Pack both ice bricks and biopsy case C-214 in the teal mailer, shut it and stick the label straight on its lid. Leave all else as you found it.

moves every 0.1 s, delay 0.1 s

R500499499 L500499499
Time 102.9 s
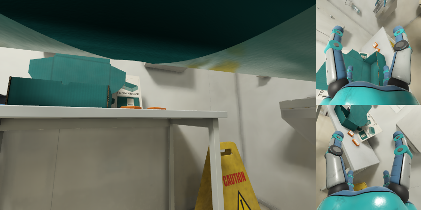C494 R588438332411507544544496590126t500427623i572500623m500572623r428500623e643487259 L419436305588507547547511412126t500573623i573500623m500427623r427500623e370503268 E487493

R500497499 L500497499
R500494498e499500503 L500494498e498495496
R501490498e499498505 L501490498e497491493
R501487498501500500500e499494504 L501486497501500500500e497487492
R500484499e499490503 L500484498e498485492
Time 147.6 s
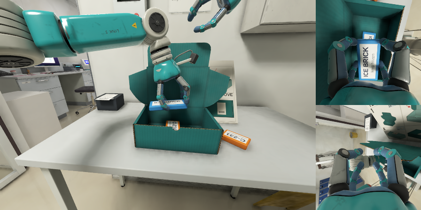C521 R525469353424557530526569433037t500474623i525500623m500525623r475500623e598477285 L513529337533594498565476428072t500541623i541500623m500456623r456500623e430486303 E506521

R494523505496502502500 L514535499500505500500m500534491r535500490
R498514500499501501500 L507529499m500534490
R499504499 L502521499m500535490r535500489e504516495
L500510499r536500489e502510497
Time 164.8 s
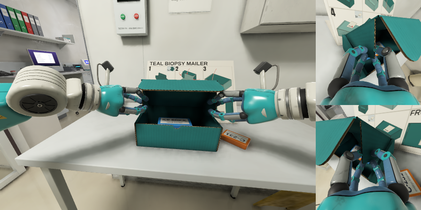C521 R540528326443535574552586499023t500479626i518500625m500515623r484500625e623522239 L484528331570535562549413492017t500520627i512500624m500489625r484500626e385528265 E506521

R501500500501499498500t500483495i517500498m500525498r484500499 Lm502510495
Rt500491498i510500499m500520498 Lt500487495m502510495
Rm500505500r495500500 L500502500499501500500m502511495r508500496
R500499499t500502501m500496501 Lm502511495
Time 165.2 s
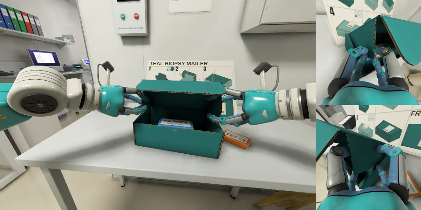C521 R540528326442536574554584502061t500463622i534500623m500538622r468500624e624521239 L484529331571535562549413493016t500518626i510500624m500489625r486500625e385528265 E506521

Rt500503501i499500500 Lm502511495
Lm502511495
Rt500503500 Lm502511495
R500500500t500502500 Lm502511495
R501500500t500502500m500499500 Lm502511495r507500497
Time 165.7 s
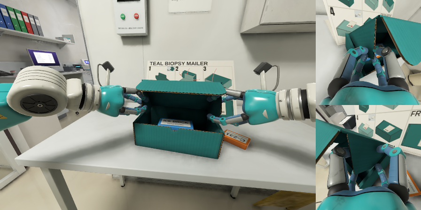C521 R540528325442536574554584502056t500465623i534500623m500534623r467500624e624521239 L484529331571535562549413493015t500518626i510500624m500489625r486500625e385528265 E506521

R501500500 Lm502511495
Lm502511495
Rt500502500 Lm502511495
Lm502511495
R498500489500503500500 Lm502511495
R493500470499509500500 Lm502511495
R492499463499511501500e475541467 Lm502511495
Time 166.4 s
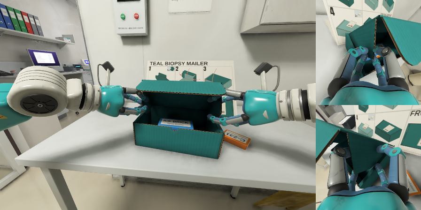C521 R540529324444536574554584501053t500467623i533500623m500533623r467500624e624523237 L484529331571535562549413493015t500518626i510500624m500489625r486500625e385528265 E506521

R495498471t500499500e477533469 Lm502511495
R498500478e484521474 Lm502511495
R501501480e490514474 Lm502511495
R508499481500499499500e498507475 Lm502511494
